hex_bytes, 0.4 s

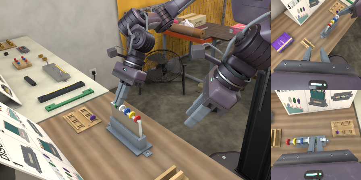R -85 413 630, -42 84 -33, -63 0 78, 4. L 107 343 439, -52 84 14, 26 0 96, 30. Base. Camera 1402, -4 51 86, 100 7 0

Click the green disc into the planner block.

800803806800800800D74800800800800800800BA7800800800
